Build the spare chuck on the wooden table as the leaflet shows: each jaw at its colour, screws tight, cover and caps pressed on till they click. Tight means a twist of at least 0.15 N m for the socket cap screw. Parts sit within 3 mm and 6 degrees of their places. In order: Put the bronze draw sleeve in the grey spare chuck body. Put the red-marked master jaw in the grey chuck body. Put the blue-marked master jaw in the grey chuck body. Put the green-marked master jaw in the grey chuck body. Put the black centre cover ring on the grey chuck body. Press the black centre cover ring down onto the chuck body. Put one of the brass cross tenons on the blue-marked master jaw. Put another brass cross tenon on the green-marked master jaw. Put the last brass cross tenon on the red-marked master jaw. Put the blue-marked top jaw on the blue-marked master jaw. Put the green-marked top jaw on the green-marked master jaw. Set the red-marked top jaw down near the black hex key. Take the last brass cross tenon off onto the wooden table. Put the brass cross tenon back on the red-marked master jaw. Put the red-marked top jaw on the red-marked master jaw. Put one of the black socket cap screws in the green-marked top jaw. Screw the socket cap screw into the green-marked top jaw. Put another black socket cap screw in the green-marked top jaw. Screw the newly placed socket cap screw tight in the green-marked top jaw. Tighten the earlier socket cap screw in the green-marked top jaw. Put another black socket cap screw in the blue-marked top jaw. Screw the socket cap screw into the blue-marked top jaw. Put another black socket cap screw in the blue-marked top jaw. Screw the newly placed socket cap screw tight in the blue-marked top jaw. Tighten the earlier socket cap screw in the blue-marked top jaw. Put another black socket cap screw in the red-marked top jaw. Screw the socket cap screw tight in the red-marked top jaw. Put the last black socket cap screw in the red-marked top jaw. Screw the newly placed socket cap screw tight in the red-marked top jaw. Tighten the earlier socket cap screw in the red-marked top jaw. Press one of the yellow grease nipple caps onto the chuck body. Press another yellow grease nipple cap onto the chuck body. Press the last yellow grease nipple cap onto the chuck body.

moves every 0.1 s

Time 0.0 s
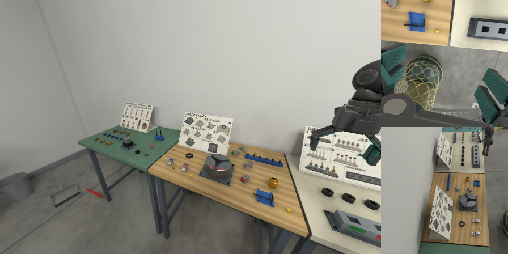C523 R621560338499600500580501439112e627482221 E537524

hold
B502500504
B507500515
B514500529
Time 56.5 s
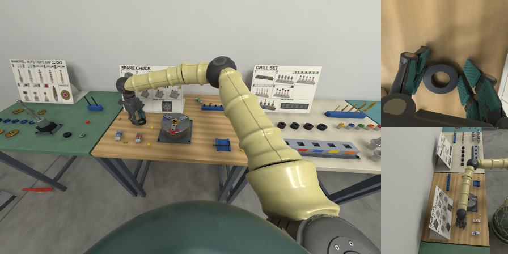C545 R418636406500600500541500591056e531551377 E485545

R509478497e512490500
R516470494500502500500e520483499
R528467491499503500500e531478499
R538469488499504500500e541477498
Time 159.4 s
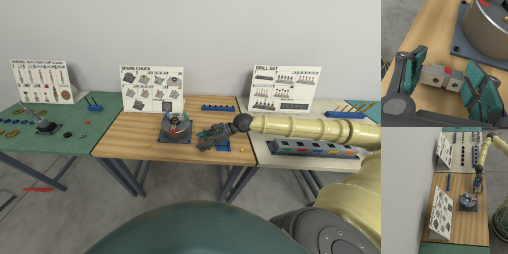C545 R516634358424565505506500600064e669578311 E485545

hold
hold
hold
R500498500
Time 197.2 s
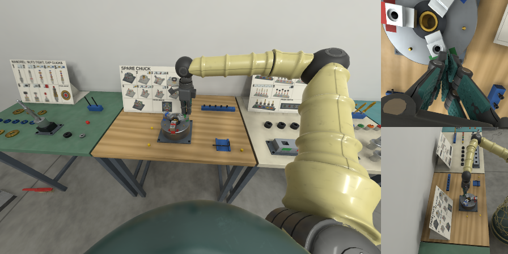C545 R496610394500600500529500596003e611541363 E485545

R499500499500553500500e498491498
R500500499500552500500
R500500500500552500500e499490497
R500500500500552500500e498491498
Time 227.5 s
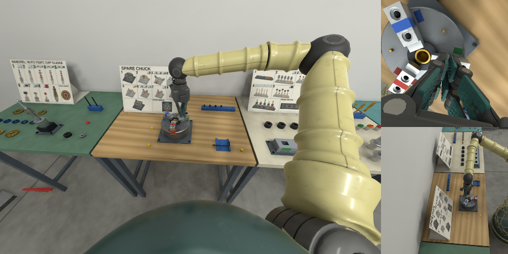C545 R489610390500600500594500534003e604533363 E485545

R500501500500549500510
R500501500500517500505e499497499
R500501500500475500500
R500501500500453500500e503511503
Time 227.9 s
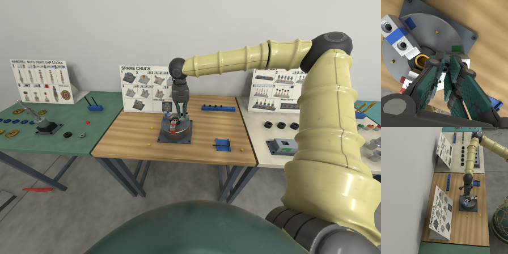C545 R489610390500600500597500522011e604531362 E485545

R500499500500448500500e503513504
R499499499500448499500e503513504
R499500500501448500500
R500501500500472500489
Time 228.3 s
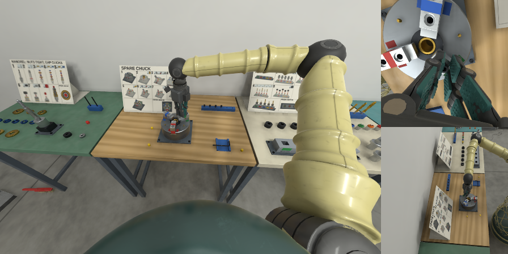C545 R490610390500600500557500582011e605536364 E485545

R500499499500513500500e500499500
R499499499500542500500
R499499499500551500500e497489497
R500499500500553500500e497490497
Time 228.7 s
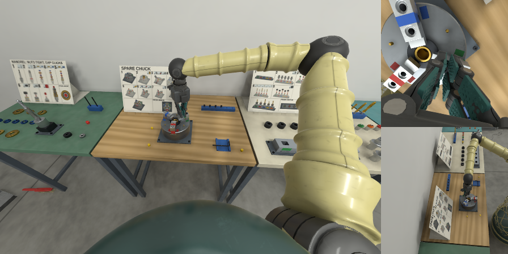C545 R489610390500600500589500546006e604534363 E485545

R500499500500553500500e497489497
R500499500500539500510
R500499499500499500504e500500500
R500499499500464500500e502509502
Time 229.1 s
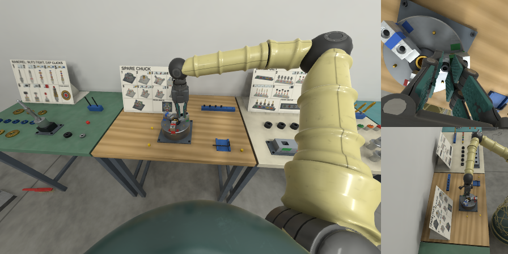C544 R490610390500600500599500511016e604531363 E485545

R500500500500450500500e503512503
R500500501500448500500e501513504
R499500500500448500500e502512504
R499500499500453500490
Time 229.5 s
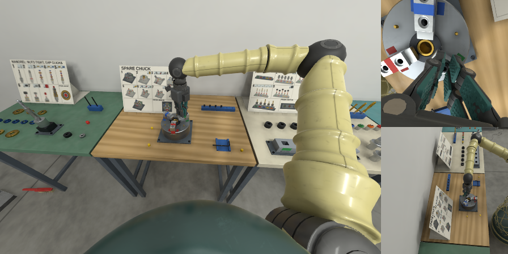C545 R490610390500600499563501577007e605536364 E485545

R500500499500487500500e500503501
R500500500501528500500
R499500500501548500500e498490497
R499500500500552500500
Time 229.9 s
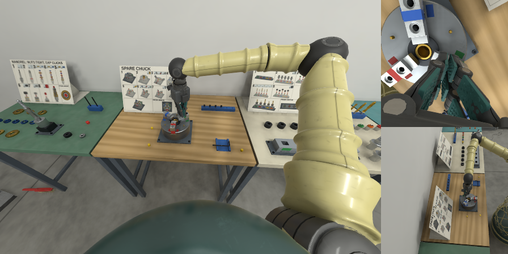C545 R489610391500600500583500556003e604534364 E485545

R500500500499553500500e497490497
R500500500500552500510
R500500500500525500505e499495499
R500500500500483500500
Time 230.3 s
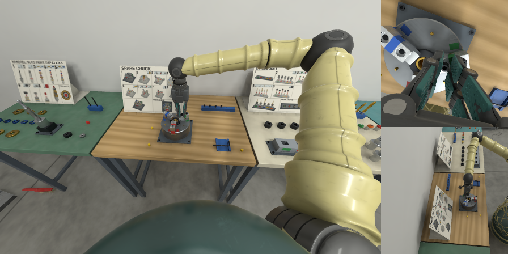C544 R490610391500600500600500496015e603530363 E485545

R500501500500456500500e503512503
R500500499500448500500e503515504
R499500499500447500500
R499499500500447500500e502510503
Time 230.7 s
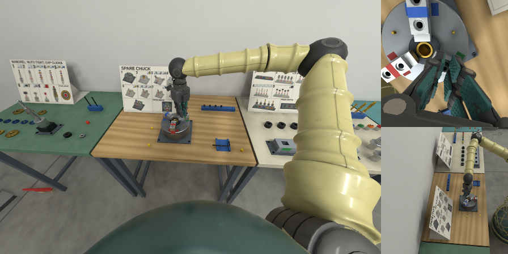C545 R489610390500600500571500570011e605535364 E485545

R500500500500465499489
R500500500500505500500e500501500
R499500500500538500500e499493498
R499500499500551500500e498489497
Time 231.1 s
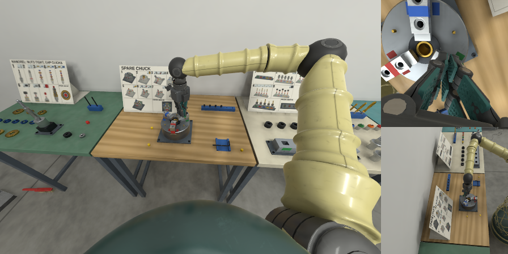C545 R489610390500600500582500557003e605535364 E485545

R499500499501552500500e497488497
R500500500500552500500
R500500500500549500500e497489497
R500500500500530500500
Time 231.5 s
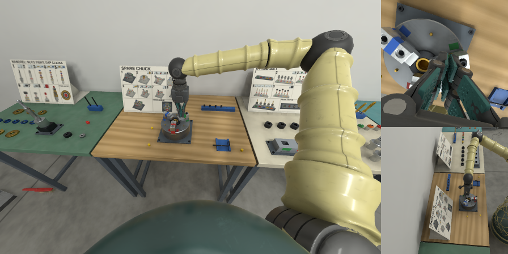C545 R490610391500600500600500494003e603530363 E485545

R500500500500511500500
hold
hold
R499500499500478500510e502506502
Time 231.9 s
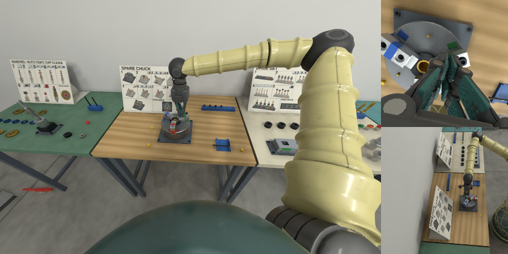C545 R490610390500600500599500484003e603530362 E485545

R499500499500456500505
R500501499500448500500e503512503
R500500500500448500500e504516504
R500500500500448500500
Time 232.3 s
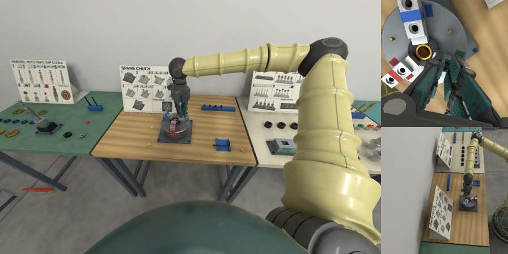C545 R489610390500600500579500561011e605535364 E485545

R500500500500449500489e501510503
R499500499500479499500
R499501500500521500500e499496499
R499501500500546500500e498492498
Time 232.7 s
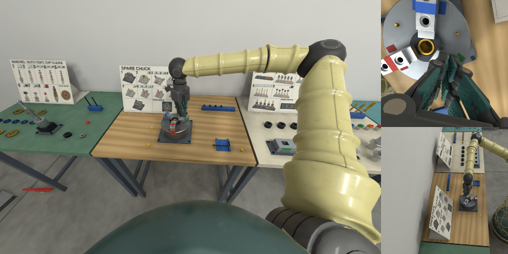C545 R490610390500600500575500567003e605536364 E485545

R499501500500552500500
R499500500500552500500e497488497
R499500500501553500500e498490497
R500500500500533500510
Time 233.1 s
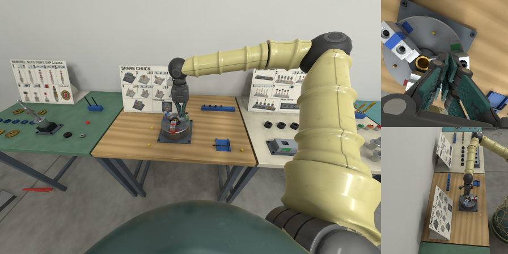C545 R489610390500600500600500497003e603531363 E485545

R500500500500491500505
R500501500500459500500e503508502
R500500499500449500500e504514504
R500500500500448500500
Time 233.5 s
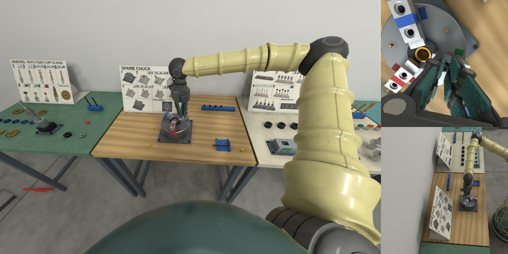C545 R490610390500600500586500551011e604534363 E485545

R500500500500447500500e502512503
R499500499500457500489
R499500500500496500500e500502501
R500500500500534500500e498494499
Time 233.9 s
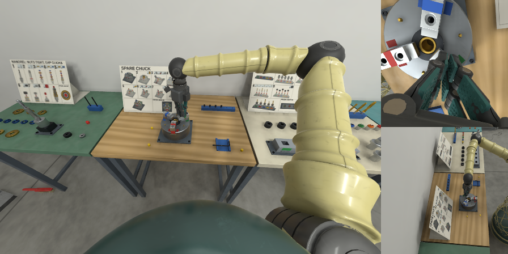C545 R489610390500600499560501580003e605537364 E485545

R500500500500550500500e498489497
R500500499500553500500e497487496
R500500499500553500500e496489497
R500500500500549500510
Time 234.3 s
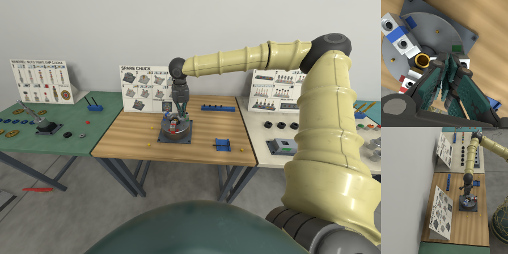C545 R489610390500600500600500505003e604532363 E485545

R500500500500517500505e498496499
R500501500500475499500e501508503
R500501500500453500500
R499499500500448500500e503511503
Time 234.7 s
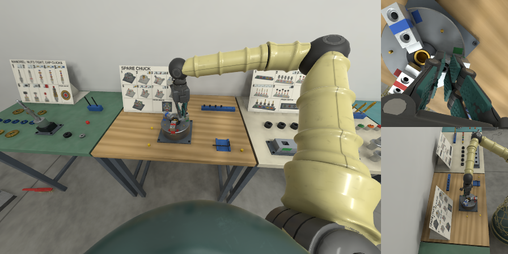C545 R490610390500600500591500541011e604533363 E485545

R499499499500447500500e503514504
R499500500500448500500
R500501500500472500489
R500499500501514500500e500498499
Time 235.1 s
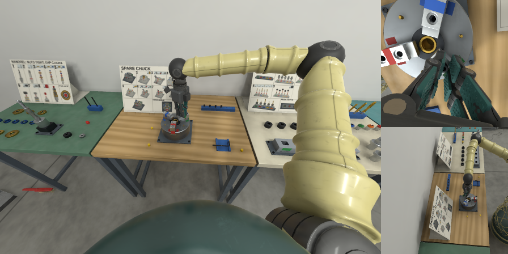C545 R490610390500600500560500580007e605537364 E485545

R499499499501542500500
R499499499500551500500e498489497
R500500499500552500500e498492498
R500500500500552500500
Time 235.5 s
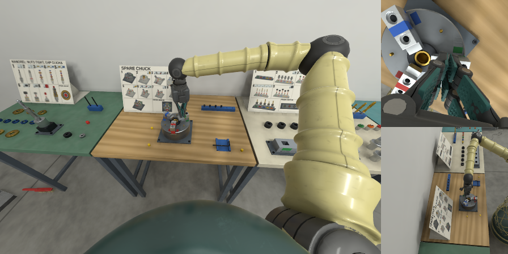C545 R489610390500600500599500517003e604533363 E485545

R500500500500539500510
R500500500500500500505e501501500
R500501500500464500500e503512503
R500501500500450500500e503514504
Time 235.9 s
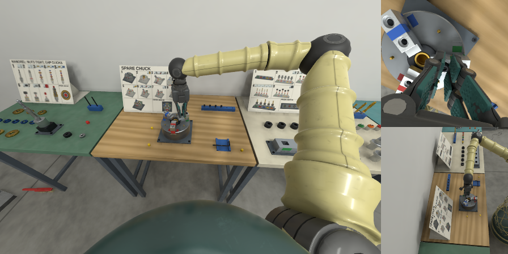C545 R490610390500600500598500520011e604532363 E485545

R500500500500448500500
R499499500500448500500e502511503
R499499499500452499489
R500501500500487500500e500503501
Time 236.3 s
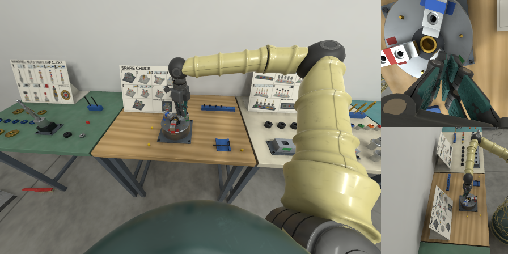C545 R489610390500600500555500584004e605537364 E485545

R499500500500528500500e500496499
R500500499500548500500e498492498
R500500499500553500500
R500500500500553500500e497488497
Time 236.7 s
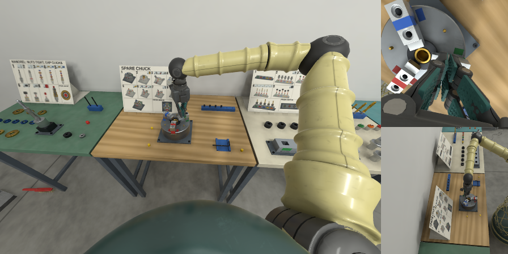C545 R489610390500600500596500529003e604533363 E485545

R499500500500552500510e497490497
R499500500500525500505
R500501500500483500500e501504501
R500500500500456500500e504511503
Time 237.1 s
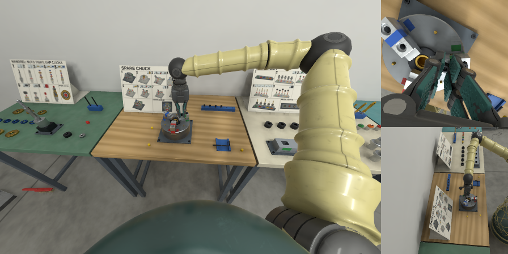C545 R490610390500600500598500518011e604531363 E485545

R500500500500448500500e504513504
R500500499500447500500e503511503
R499500499501448500500e502511503
R499500500500464500489
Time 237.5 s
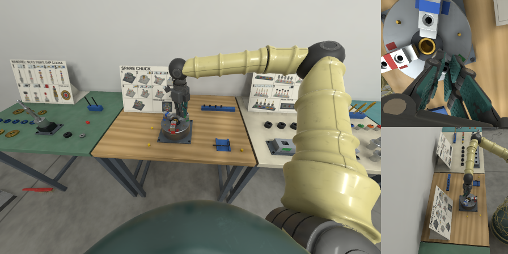C545 R489610390500600500559500581011e605537364 E485545

R500499500500504500500e499499500
R500500500500538500500e498493498
R499500499500551500500
R499500499500553500500e497489497
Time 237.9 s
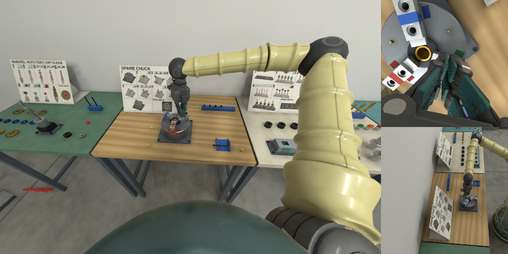C545 R489610390500600500592500540003e604534364 E485545

R500500499500552500500
R500500500500545500510e498490497
R500500500500508500505
R500501500500469500500e502509503
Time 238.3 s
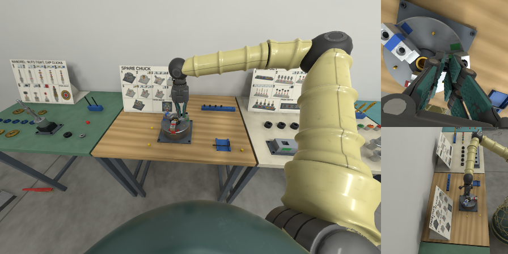C545 R489610390500600500600500507011e604531363 E485545

R500500500500451500500e503513504
R500500500500448500500e502514504
R499499500500448500500
R500500500500449499489e502510503
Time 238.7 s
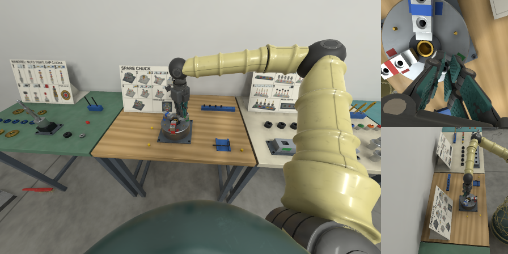C545 R489610390500600499573501568011e605536364 E485545

R500500499501479500500
R500500499500521500500e499497499
R500500500500546500500
R499500500500552500500e497489497
